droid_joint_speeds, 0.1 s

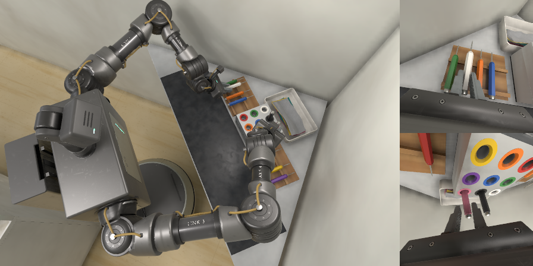R joints 103 20 -117 94 -35 -22 -46, 692 -68 947, 63 32 -71, -44 90 1, 25. L joints 93 33 -116 112 -52 -50 159, 613 217 864, 71 -1 -71, -1 -100 0, 16. Torso joints 692. Base. Camera 308 -351 1969, 8 35 -93, 93 -37 -6

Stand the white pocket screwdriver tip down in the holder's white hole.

[0.15, 0.21, 0.15, 0.46, -0.37, -0.13, 0.73, 0.77, 0.27, 0.01, 0.00, 0.19, -0.26, 0.22, -0.26, 0.91, -0.002, 0.000, 0.000, 0.00]
